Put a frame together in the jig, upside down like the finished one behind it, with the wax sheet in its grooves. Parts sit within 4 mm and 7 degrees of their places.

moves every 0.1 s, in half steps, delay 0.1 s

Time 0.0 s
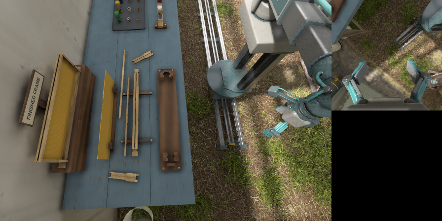C571 R593635284492600499563506578096e603586307

hold
B500502499
B500508495
B500518489
B500527483
B500536478
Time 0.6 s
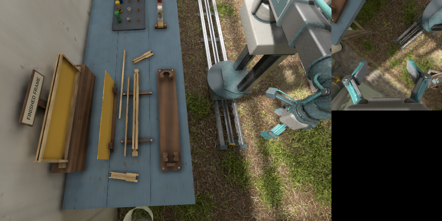C571 R589634281492600499564506576096e601586305

B499543473
B497551468
B496557465
B495562462
B493566459
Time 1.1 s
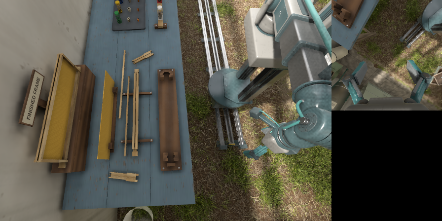C571 R573635264492600500572506569096e588586288

B490570456
B487572455
B485572455
B483571456
B481568456
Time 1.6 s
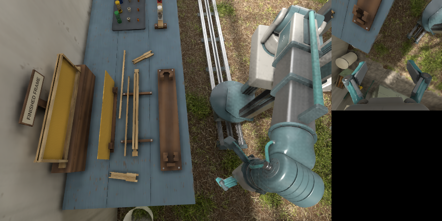C571 R549635242492600502582506557096e568586264

B479565458
B479560460
B479555464
B480549467
B482542471
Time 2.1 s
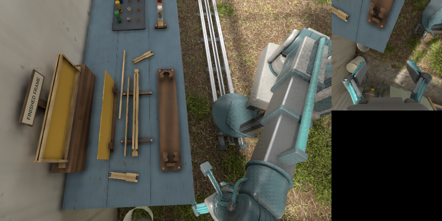C571 R531635225493600503590505544096e551586244

B484534476
B486526481
B490519487
B494511492
hold
